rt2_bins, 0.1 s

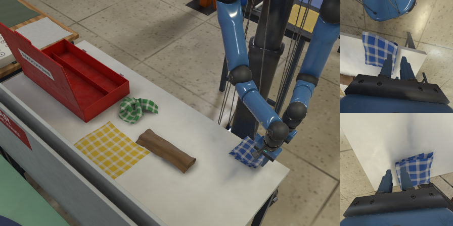R 491 92 69, -8 -11 -99, -40 -91 13, 25. L 399 134 84, 4 -17 -99, 40 91 -14, 24. Base. Camera 1490 -24 1305, -66 -20 -72, -31 95 3

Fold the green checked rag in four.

0 128 127 133 135 125 128 177 128 126 133 137 125 128 181 128 128 128
